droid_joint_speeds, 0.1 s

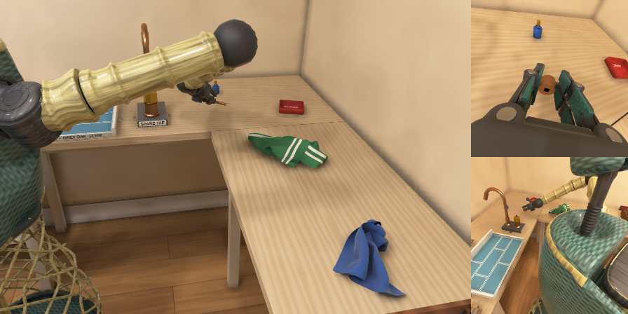R joints 119 50 40 113 26 41 99, 862 -285 954, 82 6 -56, 7 -100 0, 30. Torso joints 637. Base. Camera -522 -1013 1604, 79 34 -52, 41 -91 3

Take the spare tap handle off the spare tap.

[-0.52, 0.19, 0.30, 0.00, -1.10, 0.20, 0.45, 0.81, 0.000, 0.000, 0.000, 0.00]
